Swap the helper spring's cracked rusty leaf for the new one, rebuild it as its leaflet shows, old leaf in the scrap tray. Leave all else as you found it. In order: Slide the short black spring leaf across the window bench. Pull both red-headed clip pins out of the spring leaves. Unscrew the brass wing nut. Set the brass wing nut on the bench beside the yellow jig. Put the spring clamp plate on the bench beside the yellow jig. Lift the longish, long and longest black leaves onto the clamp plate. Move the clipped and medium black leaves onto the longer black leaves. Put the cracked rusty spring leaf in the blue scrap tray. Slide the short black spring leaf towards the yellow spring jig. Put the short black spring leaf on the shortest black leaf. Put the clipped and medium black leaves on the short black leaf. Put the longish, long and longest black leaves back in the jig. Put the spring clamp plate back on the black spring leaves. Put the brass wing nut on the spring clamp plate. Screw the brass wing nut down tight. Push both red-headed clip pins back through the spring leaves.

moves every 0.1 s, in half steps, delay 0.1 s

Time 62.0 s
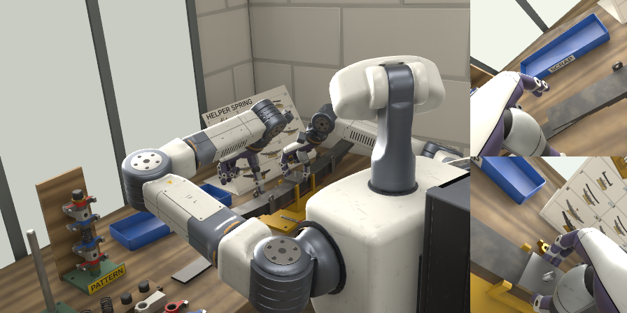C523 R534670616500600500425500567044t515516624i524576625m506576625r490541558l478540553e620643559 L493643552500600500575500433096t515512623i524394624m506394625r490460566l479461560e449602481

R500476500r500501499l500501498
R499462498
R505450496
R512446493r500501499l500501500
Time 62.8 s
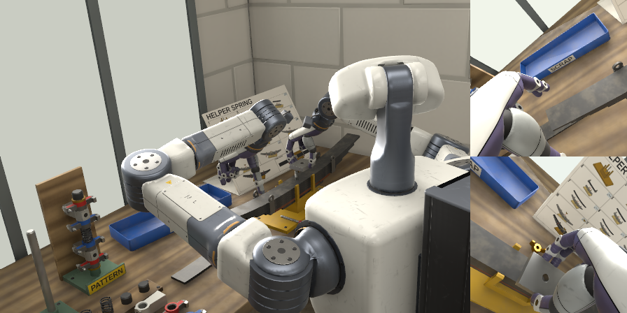C523 R542658612500600500426500567044t515517625i524576625m506576626r490543556l478542551e630639558 L493643552500600500575500433096t515512623i524394624m506394625r490460566l479461560e449602481

R581516460
R563532465
R544560474
R528580483e544508470
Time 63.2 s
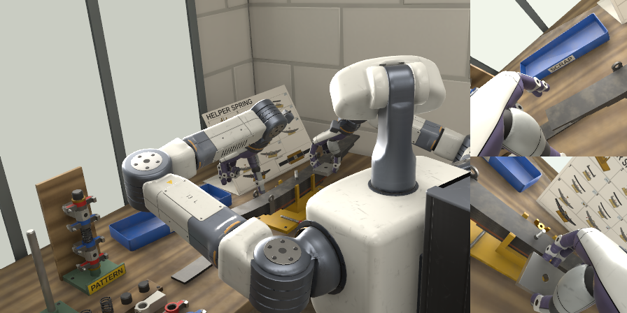C523 R558663605500600500426500567044t515517625i524576625m506576626r490543556l478542551e646639550 L493643552500600500575500433096t515512623i524394624m506394625r490460566l479461560e449602481

R516594487e531514475
R513598490e522512481
R509588490e515518483
R508572493e510516487
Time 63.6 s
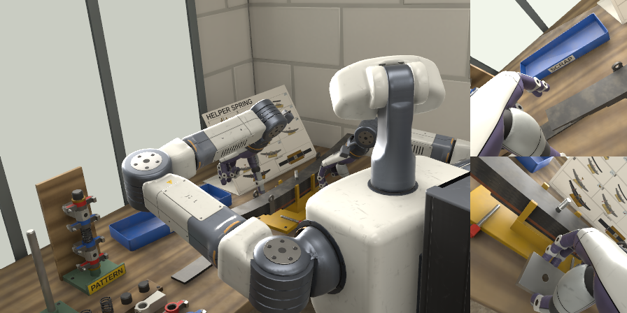C523 R561682602500600500425500567044t515517625i524576625m506576626r490543556l478542551e651642545 L493643552500600500575500433096t515512623i524394624m506394625r490460566l479461560e449602481

R504554494
R501536497
R499520498
R500512500
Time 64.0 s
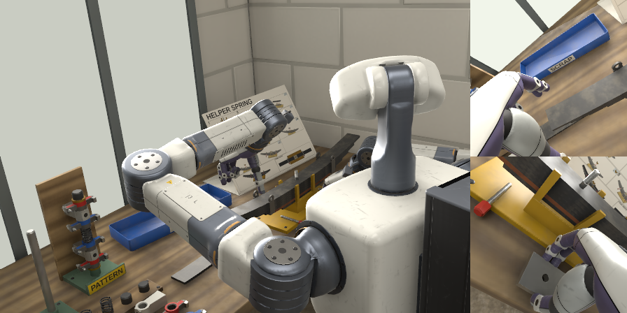C523 R562693601500600500425500567044t515517625i524576625m506576626r490543556l478542551e652644544 L493643552500600500575500433096t515512623i524394624m506394625r490460566l479461560e449602481

hold
R500500500
hold
hold
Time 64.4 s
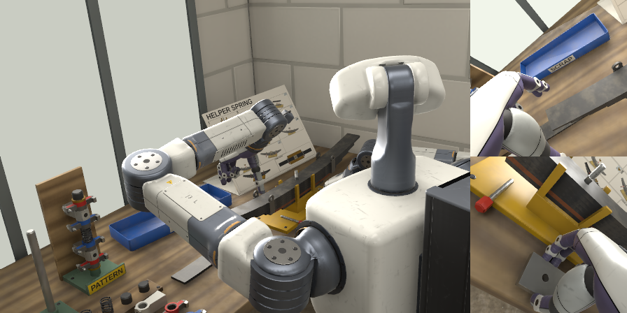C523 R562694601500600500426500567044t515517625i524576625m506576626r490543556l478542551e652645544 L493643552500600500575500433096t515512623i524394624m506394625r490460566l479461560e449602481

R500500500t500522495i499488498m500488496 Lt500494501i500503501m500504500
Rt500509499i499495500m500495499 Lt500483502i500512501m500512500
Rt500499500i500501500m500501500 Lt500484501m500512500
Rt500498500i500503500m500503500 Li500511500m500512500
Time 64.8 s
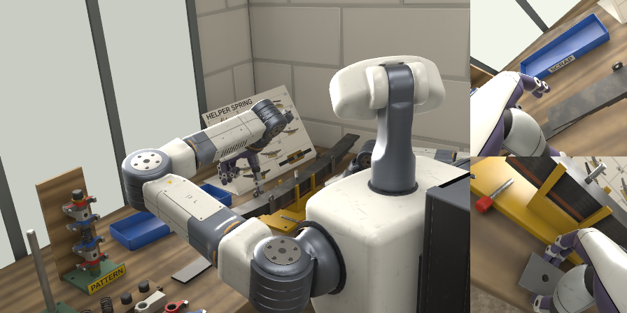C523 R562694601500600500425500567046t515516625i524576626m506576626r490543556l478542551e652645544 L493643552500600500575500433083t515501625i524403626m506402625r490460566l479461560e449602481

Rt500496500i500505500m500505500 Li500503500m500505500
Rt500489500i500512500m500512500r500500503l501498502 Lt500499500i500504500m500505500
Ri500509500m500509500r500499504l500499503 Li500503500
Rt500495500r500497504l501498505
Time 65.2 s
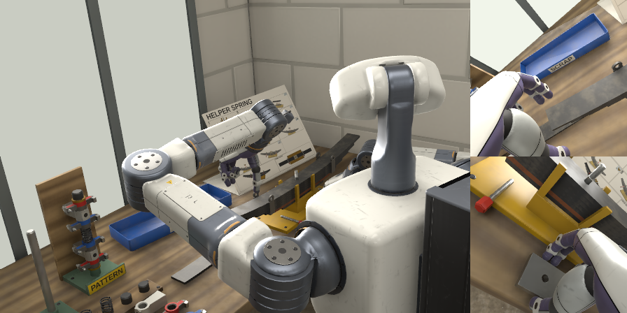C523 R562694601500600500425500567063t515508625i524586626m506586626r490542558l478541552e652645544 L493643552500600500575500433069t515495624i524410626m506410625r490460566l479461560e449602481

Rr500498505
Rr500500504l500500502
Rr500501503l500500502
R500496500r500500502
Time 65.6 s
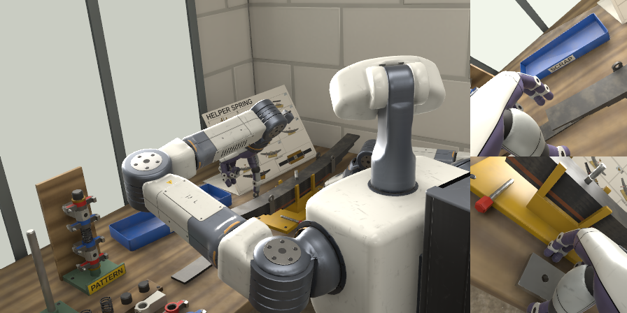C523 R562694601500600500425500567068t515505625i524588626m506588626r490540563l478540556e652645544 L493643552500600500575500433067t515495624i524412626m506412625r490460566l479461560e449602481

R500490500r500500502l500500502
R501478502
R503466503
R507446506r500500501l501499501
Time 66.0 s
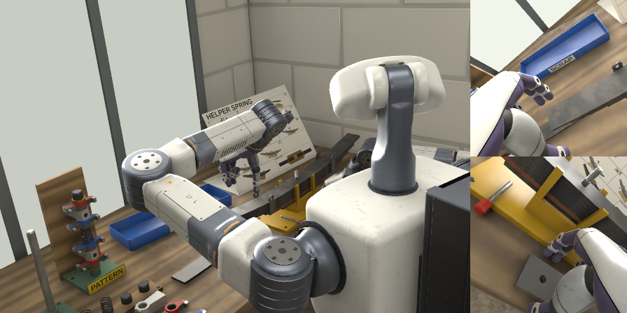C523 R562691602500600500426500567068t515505625i524588626m506588626r490541565l478540559e652644544 L493643552500600500575500433067t515495624i524412626m506412625r490460566l479461560e449602481

R511430513
R516418519
R519412522
R520412524
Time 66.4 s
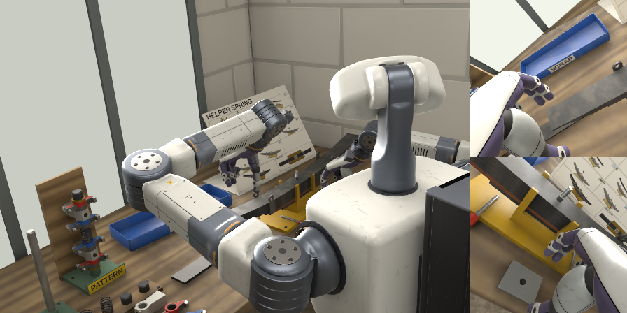C523 R565676605500600500426500567068t515505625i524588626m506588626r490540566l479539559e652639546 L493643552500600500575500433067t515495624i524412626m506412625r490460566l479461560e449602481

R520414529
R517434545503500497500
R516456563507500495500
R514478580509500495500
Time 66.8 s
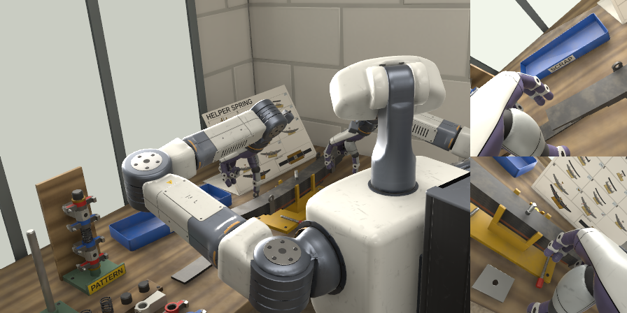C523 R569660613501600502426500567068t515505625i524588626m506588626r490540566l479539559e648636549 L493643552500600500575500433067t515495624i524412626m506412625r490460566l479461560e449602481

R512492592510500492500
R511500599512500491500e446494532 L499508509
R511502599513500490500 L498516518499502503500
R513500600513500490500 L499532535496506506500
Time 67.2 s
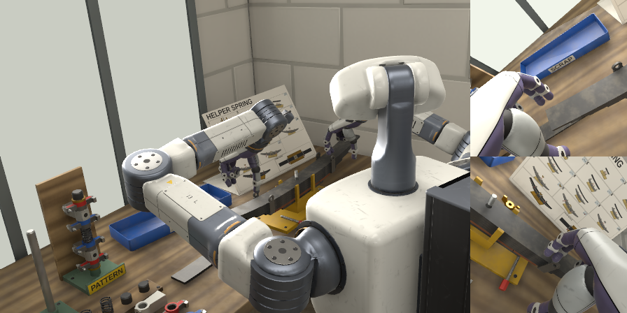C523 R572659632506599508425499567068t515505625i524588626m506588626r490540566l479539559e637635556 L493644553500600500575500433067t515495624i524412626m506412625r490460566l479461560e450603482

R512502598512500491500 L498546550493508509500
R512502598512500493500 L496558562493508509500
R510504597514500492500 L496562562493508509500
R510512580512500491500 L497560546497508508500
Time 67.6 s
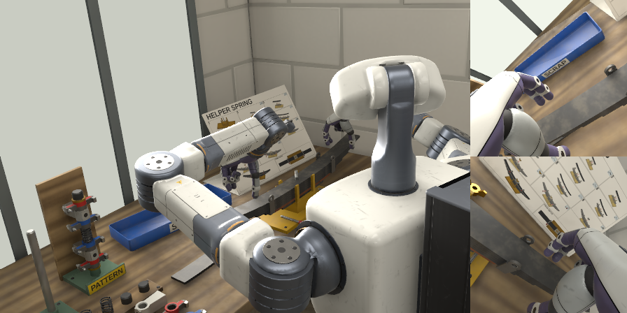C523 R574659652511598515425498566068t515505625i524588626m506588626r490540566l479539559e621632561 L492653564493600495571501429067t515495624i524412626m506412625r490460566l479461560e456608488

R507524557509500495500 L499560530498506507500
R504540533507500495500 L499558515e511526511
R501552514 L502554506e504520505
R501554504 L500548500
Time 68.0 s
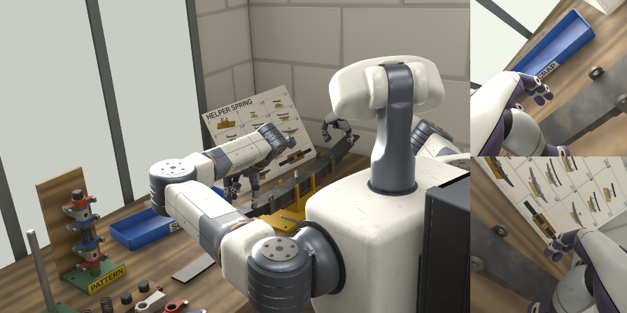C523 R575665663515597520425498566068t515505625i524588626m506588626r490540566l479539559e613631563 L492666569489599493568502427067t515495624i524412626m506412625r490460566l479461560e459614491

R500544500 L500540500
R500534500 L500530500
R500528500 L500526500
R500520500 L500518500
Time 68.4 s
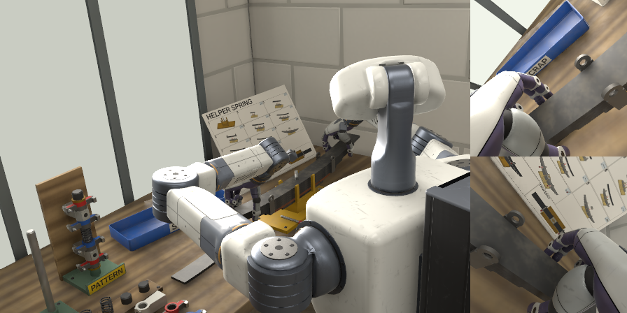C523 R576674663516597521425498566068t515505625i524588626m506588626r490540566l479539559e613635562 L492674569489599493568502427067t515495624i524412626m506412625r490460566l479461560e459618491

R500514500 L500512500
L500506500
hold
hold
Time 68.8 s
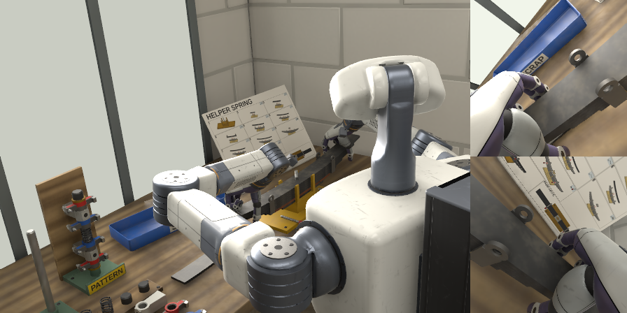C523 R576676663515597521425498566068t515505625i524588626m506588626r490540566l479539559e613636562 L492676569489599494568503427067t515495624i524412626m506412625r490460566l479461560e459619491

Rt500502500i500497500m500496500 Lt500497500i500502500m500504500
Rt500503500i500496500m500495500 Lt500496500i500504500m500505500
Rt500503500i500496500m500495500 Lt500496500m500505500
Rt500503500i500496500m500495500 Lt500496500i500504500m500505500
Rt500503500i500496500m500495500 Lt500496500i500504500m500505500
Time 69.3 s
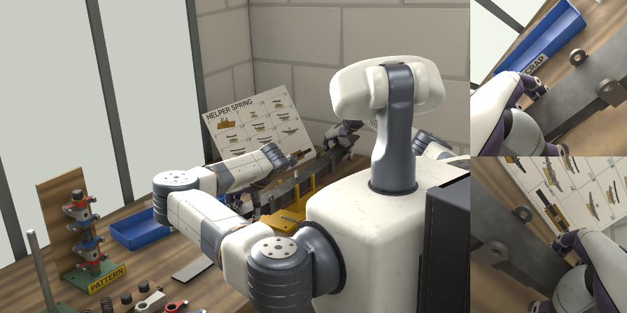C523 R576676663515597521425498566061t515508625i524584626m506584626r490540566l479539559e613636562 L492676569489599494568503427060t515491624i524415626m506416625r490460566l479461560e459619491

Rt500503500i500495500m500494500 Lt500496500i500504500m500505500
Rt500504500i500495500m500494500 Lt500496500i500505500m500505500
Ri500495500m500494500 Lt500496500i500505500m500505500
Rt500504500i500495500m500494500 Lt500496500i500505500m500505500
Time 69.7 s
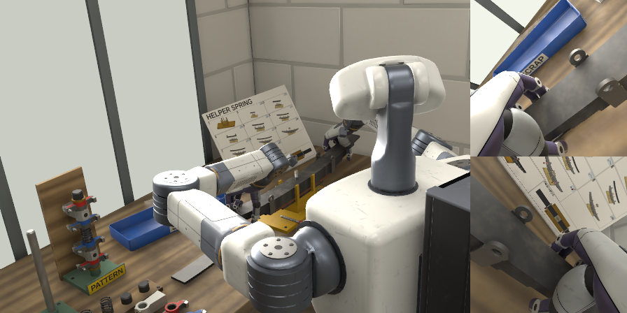C523 R576676663516597521425498566050t515512625i524578626m506576626r490540566l479539559e613636562 L492676569489599494568503427048t515486624i524421626m506423625r490460566l479461560e459619491

Rt500504500i500494500m500494500 Lt500496500i500506500m500505500
Rt500504500i500494500m500494500 Lt500496500i500506500m500505500
Rt500505500i500494500m500499500 Lt500496500i500506500m500505500
Rt500505500i500500499 Lt500500499i500501500m500505500
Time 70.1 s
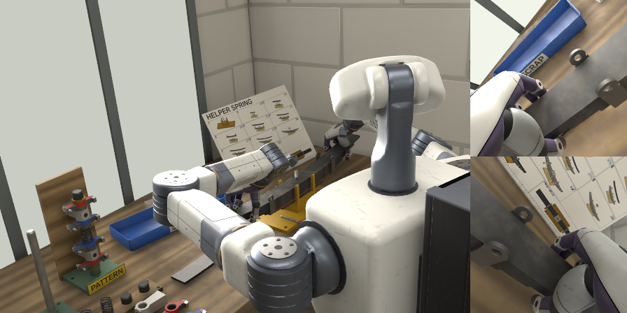C523 R575676663516597521425498566039t515516625i524572626m506569626r490540566l479539559e613636562 L492676569489599494568503427038t515482625i524427626m506430625r490460566l479461560e459619491

Rt500506499m500501499 Lm500505500
Ri500495499m500496499 Lm500505500
Rt501521495i499485497m500487496r500500498l500501498 Lt500497500i500504499m500502499
Rt503534488i497478494m499480492r500500497l500500497 Lt501479496i499513497m500508496r500499498l500500498
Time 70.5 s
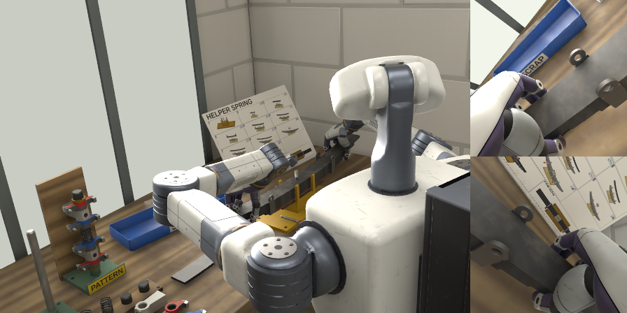C523 R576676663516597521425498566034t515521624i524571625m506569625r490540566l479539559e613636562 L492676569489599493568503427036t515483624i524427626m506435626r490460566l479461560e459619491

Rt504540484i497477493m499481491l501500497 Lt503464490i498520495m500515493r500500497l500500497
Rt504539484i497477493m499485493r500500497l501500498 L501498497t504458484i497522493m499518491r500500497
Ri498479493m499487495l501501498 Lm499516492r500500497l501499497
Rr500500497l500500498 Lt504459484i498522493m499515493
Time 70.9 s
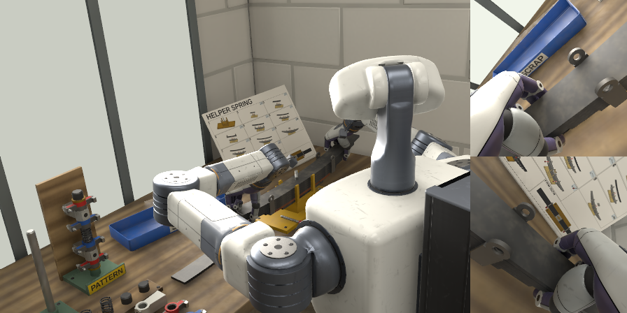C523 R576677664516596521425498566024t516525623i524567624m506561622r491541563l479539556e614637562 L492677569489599493568503427027t516478623i523431625m506440623r490459564l478461557e459619492

Rt503539484i497476493m499485495r499500497l500500498 Lr500500497l501499498
Lt503460484i498523493m499515494r500500497l500500498
Rr500500497l500501498
Ri496476492m500486494r500501497 Lt503460483m500515494r500499497l500500498
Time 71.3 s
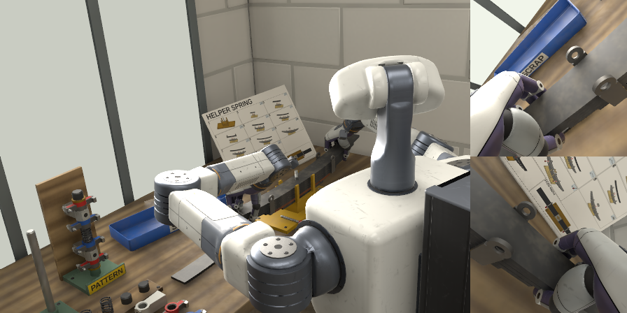C523 R576677664516596522425497566022t517526623i525566625m505560623r490540560l479539554e614637562 L492677569487599493568503427025t516476623i524432625m505441623r490459560l479460554e460619492

hold
Rt502539483r500501498l500501499
Lr500499497l500499499
hold
